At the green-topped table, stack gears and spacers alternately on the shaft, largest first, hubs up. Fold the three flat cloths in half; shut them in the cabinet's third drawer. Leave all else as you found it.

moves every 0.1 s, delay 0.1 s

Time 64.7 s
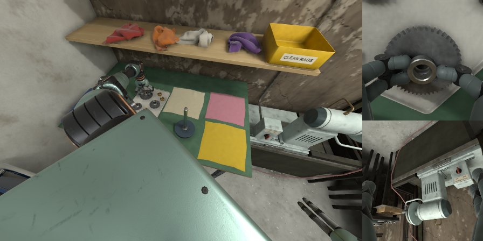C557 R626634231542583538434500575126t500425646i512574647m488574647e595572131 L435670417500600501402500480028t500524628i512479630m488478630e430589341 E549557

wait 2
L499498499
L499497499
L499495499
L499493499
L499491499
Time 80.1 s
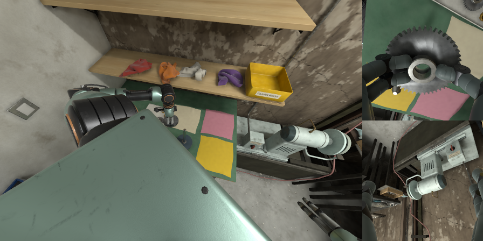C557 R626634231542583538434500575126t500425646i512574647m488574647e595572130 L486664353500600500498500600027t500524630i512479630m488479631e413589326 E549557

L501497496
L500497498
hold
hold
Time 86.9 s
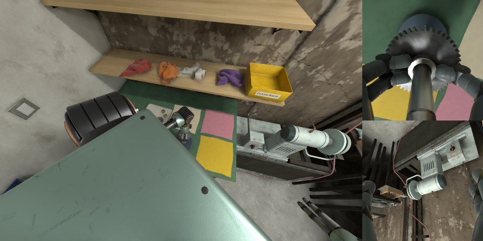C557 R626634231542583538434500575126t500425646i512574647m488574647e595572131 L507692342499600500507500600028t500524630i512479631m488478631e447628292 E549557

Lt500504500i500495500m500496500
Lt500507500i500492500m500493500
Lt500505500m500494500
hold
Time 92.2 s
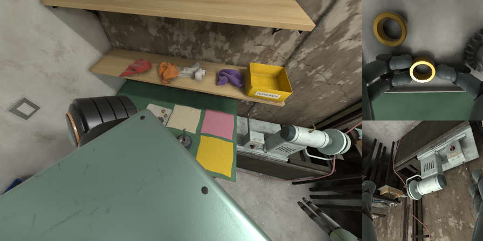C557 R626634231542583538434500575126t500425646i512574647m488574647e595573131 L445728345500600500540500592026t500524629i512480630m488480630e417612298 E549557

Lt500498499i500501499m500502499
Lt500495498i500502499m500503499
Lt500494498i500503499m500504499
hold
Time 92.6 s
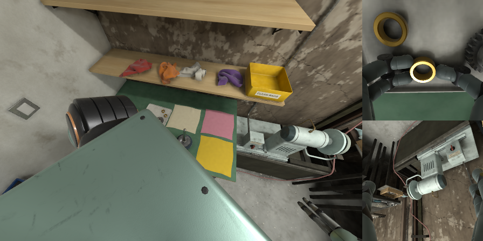C557 R626634231542583538434500575126t500425646i512574647m488574647e595573131 L445728345500600500540500592025t500523629i512481630m488481630e417612298 E549557

Li500504499m500505499
hold
hold
L499497500
L499493500
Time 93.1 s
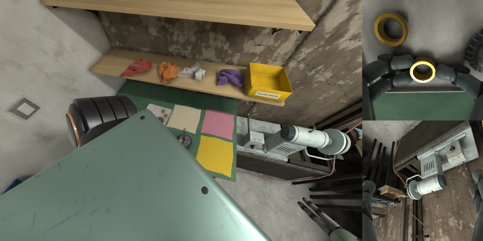C557 R626634231542582538434500575126t500425646i512574647m488574647e595573131 L445728345500600500540500592024t500523629i512481630m488481630e417612298 E549557

L500490501
L500488500
L499480499
L499473500
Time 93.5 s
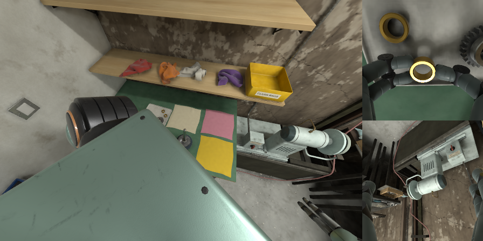C557 R626634231542583538434500575126t500425646i512574647m488574647e595573131 L445724345500600500540500592024t500523629i512481631m488481631e414610298 E549557

L500481500
hold
hold
hold
hold
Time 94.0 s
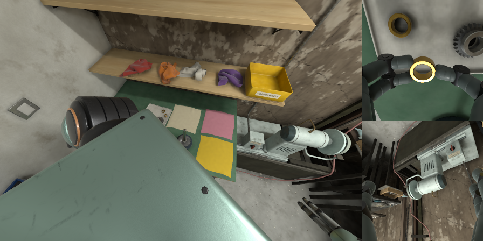C557 R626634231542583538434500575126t500425646i512574647m488574647e595573131 L445717345500600500540500592024t500523629i512481631m488481631e409604300 E549557

hold
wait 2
L512486500500498500500
L525473500500496500500
L528469500500496500500
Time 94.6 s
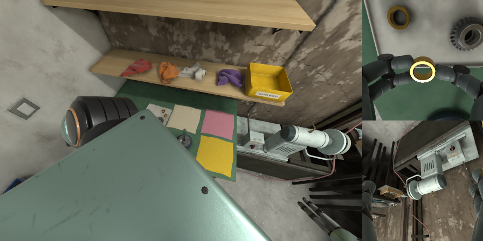C557 R626633231542582538434500575126t500425646i512574647m488574647e595573131 L449713345500600500538500593024t500523629i512481631m488481631e409603301 E549557

L528469500500495500500
L528469500500495500500
L528469500500495500500
L528469500500495500500
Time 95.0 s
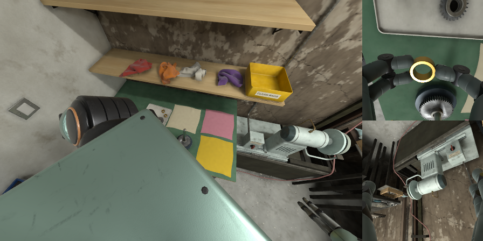C557 R626634231542583538434500575126t500425646i512574647m488574647e595573131 L461700345500600500531500595024t500523629i512481631m488481631e407598306 E549557

L528469500500495500500
L528468500500495500500
L528469500499495500500
L528473500499495500500
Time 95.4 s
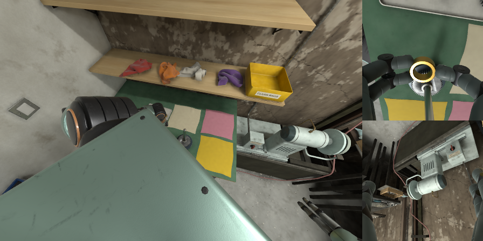C557 R626634231542583538434500575126t500425646i512574647m488574647e595573131 L474686346500600500523500597024t500523629i512481631m488481631e408597312 E549557

L528477499500494500500
L526480498500494500500
L525479498500494500500
L526478498500493500500
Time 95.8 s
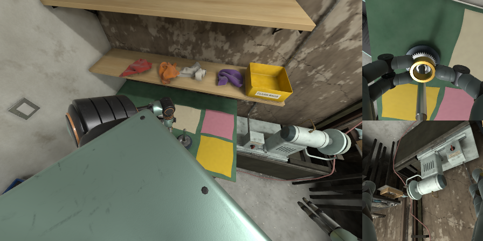C557 R626634231542583538434500575126t500425646i512574647m488574647e595573131 L486676345500600500514500599024t500523629i512481631m488481631e414603312 E549557

L525481498500494500500
L524489497
L522497496500499500500t500496499i500504498m500505497
L519500495
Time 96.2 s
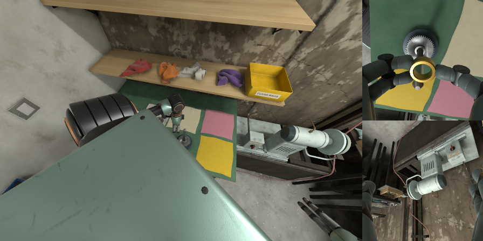C557 R626634231542583538434500575126t500425646i512574647m488574647e595573131 L497670344500600500508500600024t500523629i512481631m488481631e425614309 E549557

L519500495499500500500
L520501496
L518501496
L511500497
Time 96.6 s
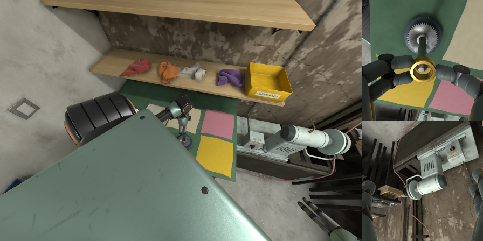C557 R626634231542583538434500575126t500425646i512574647m488574647e595573131 L506671343500600499508501600024t500523629i512482630m488482630e439624302 E549557

hold
hold
hold
hold
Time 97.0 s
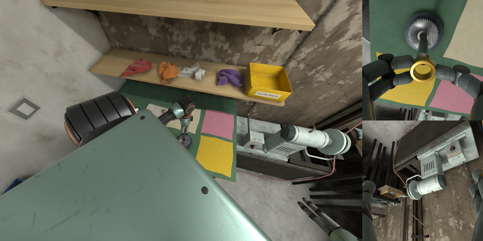C557 R626634231542583538434500575126t500425646i512574647m488574647e595572131 L508671342499600499508501600024t500523629i512482630m488482630e443626300 E549557

hold
L498499500
hold
hold
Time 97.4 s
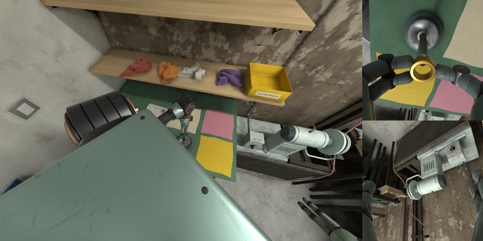C557 R626634231542583538434500575126t500425646i512574647m488574647e595573131 L508671342499600499508501600024t500523629i512482630m488482630e443626300 E549557

hold
L499503500
L499507500
L499508499
L499508499
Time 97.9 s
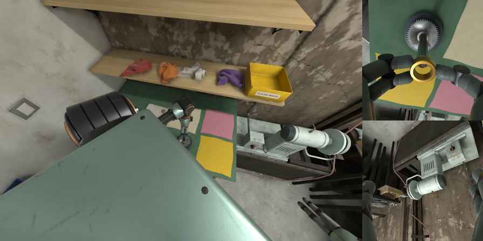C557 R626634231542583538434500575126t500425646i512574647m488574647e595573131 L508672343499600499508501600024t500523629i512482630m488482630e443626299 E549557

L499508499500499499500
L499509499
L499512500501500500500
L498515500
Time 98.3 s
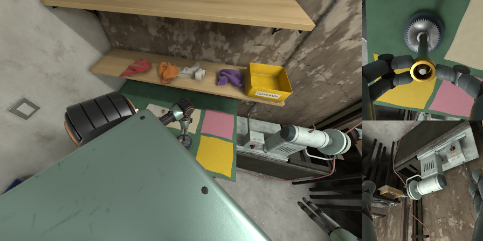C557 R626634231542583538434500575126t500425646i512574647m488574647e595573131 L508676342500600499507501600024t500523629i512482630m488482630e443626298 E549557

L499516500
L499516499
L499516500
L498516500
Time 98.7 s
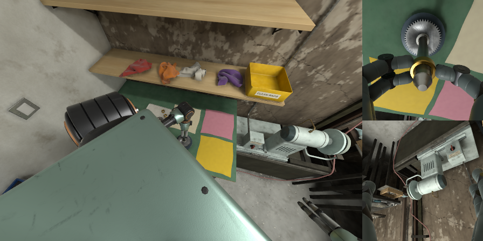C557 R626634231542583538434500575126t500425646i512574647m488574647e595573131 L508684342500600499507501600024t500523629i512482630m488481630e444627295 E549557

L499516499
L499515499
L499509500
hold
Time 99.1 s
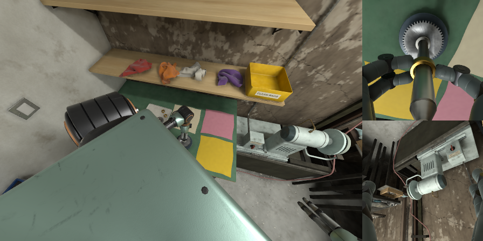C557 R626634231542583538434500575126t500425646i512574647m488574647e595573131 L508691342500600499507501600024t500523629i512482630m488481630e446628293 E549557

hold
hold
hold
Lt500496499m500504498
Lt500499500i500501500m500501500
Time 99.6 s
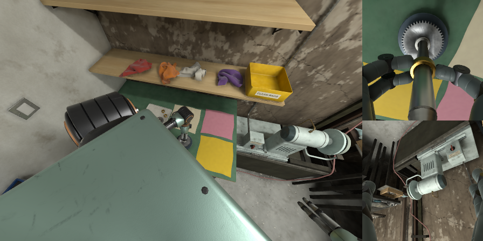C557 R626634231542583538434500575126t500425646i512574647m488574647e595573131 L508692342500600499507501600024t500523629i512482630m488481630e446628292 E549557

Lt500501500i500499500m500499500
Lt500502500i500498500m500498500
Lt500503500i500496500m500496500
Lt500504500i500495500m500495500
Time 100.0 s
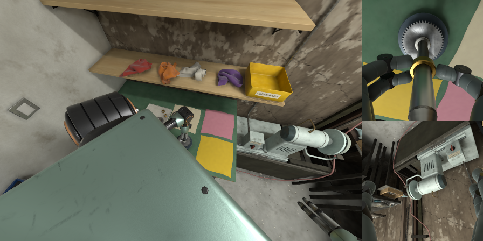C557 R626634231542583538434500575126t500425646i512574647m488574647e595573131 L508692342500600499507501600027t500525630i512480631m488480631e446628292 E549557

Lt500508501i500490500m500490500
Li500491500
Lt500504500
Lm500497500
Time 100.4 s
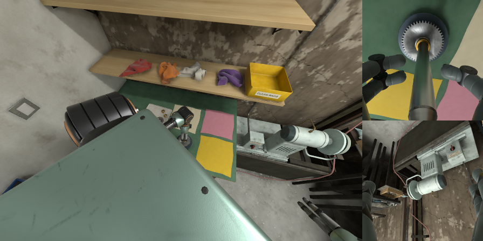C557 R626634231542583538434500575126t500425646i512574647m488574647e595573131 L508692342500600499507501600044t500532631i512471631m488471631e446628292 E549557

Lt500500499
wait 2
L485498501
L472497502
L466497502
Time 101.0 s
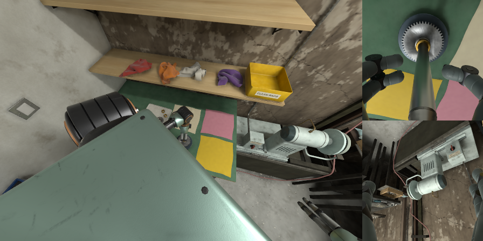C557 R626634231542583538434500575126t500425646i512574647m488574647e594573131 L505691343500600499507501600046t500532629i512469631m488469631e443627293 E549557

L466499502500499499500
L464505504
L463512506500498500500
L462515507500497500500
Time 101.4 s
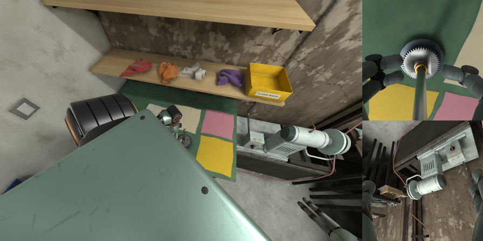C557 R626634231542582538434500575126t500425646i512574647m488574647e595572131 L491692344500600500506500600046t500532629i512469631m488469631e427619299 E549557

L462515507500497500500
L462516507500497500500
L462516506500498500500
L461515506500498500500
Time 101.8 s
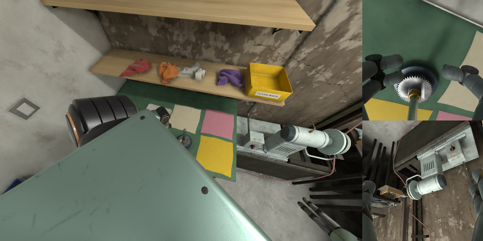C557 R626634231542583538434500575126t500425646i512574647m488574647e595573131 L474699347500600500502500600046t500532629i512469631m488469631e416609303 E549557

L462515507500497500500
L461516507500497500500
L461515506500498500500
L464512505501498500500
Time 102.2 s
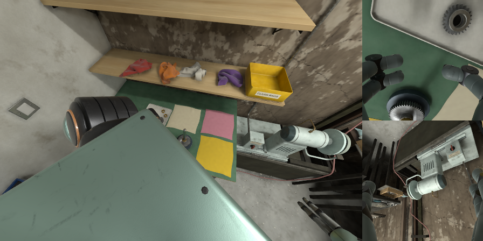C557 R626634231542583538434500575126t500425646i512574647m488574647e595573131 L457706350500600499498501600046t500532629i512469631m488469631e410602306 E549557

L464509505501497500500
L465507504500497500500
L465508504500498500500
L466508504500498500500
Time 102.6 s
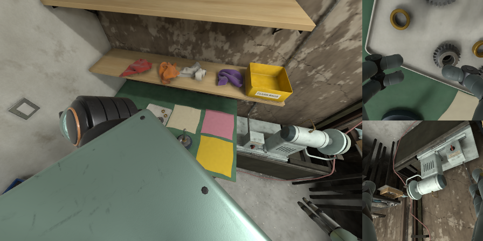C557 R626634231542583538434500575126t500425646i512574647m488574647e595573131 L441711352500600499494501600046t500532629i512469631m488469631e407597308 E549557

L465507504500497500500
L465508504500497500500
L465508504501498500500
L466508503501498500500
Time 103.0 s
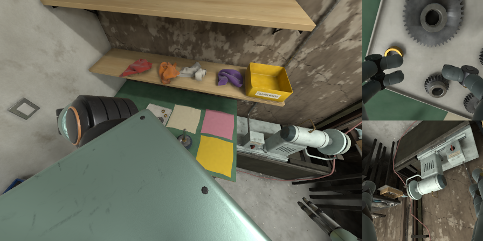C557 R626634231542583538434500575126t500425646i512574647m488574647e595573131 L426715355500600499490501599046t500532629i512469631m488469631e406595308 E549557

L468507503500497500500
L480504502
hold
hold
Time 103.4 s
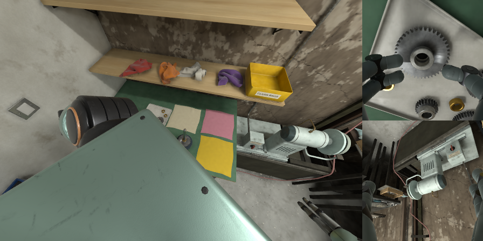C557 R626633231542582538434500575126t500425646i512574647m488574647e595573131 L413718356501600500486501599046t500532629i512469631m488469631e407596308 E549557

hold
hold
hold
hold
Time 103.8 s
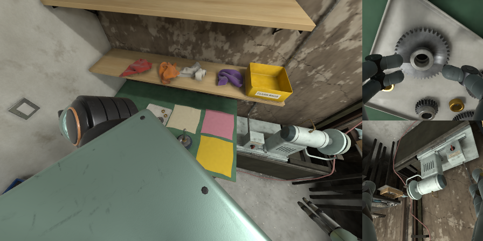C557 R626634231542583538434500575126t500425646i512574647m488574647e595573131 L413718356501600500486500599046t500532629i512469631m488469631e406596308 E549557

L500500499
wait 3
L500503500
L501507500500501501500
L501508500
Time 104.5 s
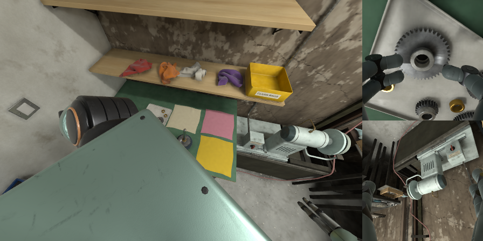C557 R626634231542583538434500575126t500425646i512574647m488574647e595573131 L413719356501600500486500599046t500532629i512469631m488469631e407597308 E549557

L500508499
L500508499
L500508500
L499507500
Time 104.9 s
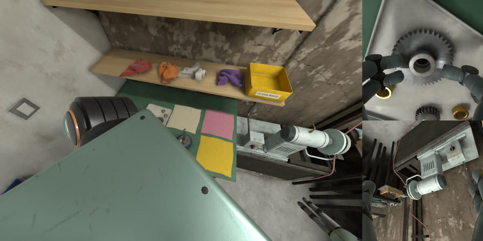C557 R626634231542583538434500575126t500425646i512574647m488574647e595573131 L414723356500600500487500599046t500532629i512469631m488469631e410602307 E549557

L500506500
L500504499
hold
hold
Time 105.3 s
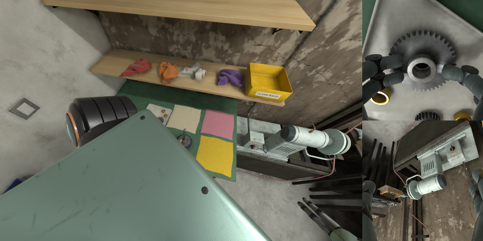C557 R626634231542583538434500575126t500425646i512574647m488574647e595573131 L414725356500600499487500599046t500532629i512469630m488469630e413605307 E549557

hold
Lt500493500i500505500m500505500
hold
hold
Lt500497500i500505500m500505500
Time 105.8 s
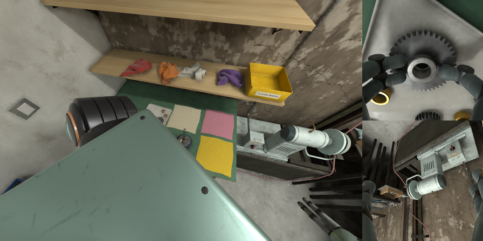C557 R626634231542583538434500575126t500425646i512574647m488574647e595573131 L414725356500600500487500599037t500527629i512473630m488473630e413605307 E549557

Li500505500m500505500
Lt500498500
Lt500498500i500504500m500504500
Lt500502500i500499500m500504500
Lt500499499i500502499m500502499
